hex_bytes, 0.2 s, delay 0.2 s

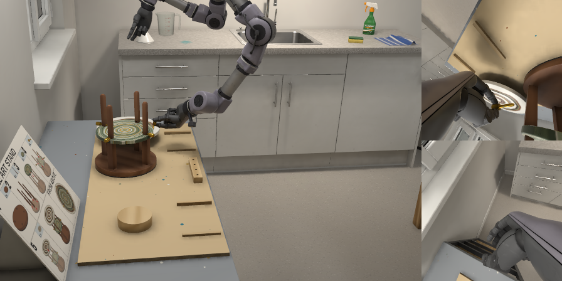R -351 485 2330, -36 65 -67, -20 65 74, 27, tips 16 26 124, 22 68 126, 5 67 125, -11 40 66, -27 38 59. L -184 700 1801, -99 11 6, -13 -72 -69, 1, tips 14 -36 124, 21 -58 126, 5 -45 63, -12 -43 55, -28 -40 51. Base. Camera 1629, 1 39 92, 100 -3 0

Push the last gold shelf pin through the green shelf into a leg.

800800800800800800B898008008008008008008008008008008008008008008007B881F8617C06C6947FFF800800800800800800800800800800800800800800800800800800
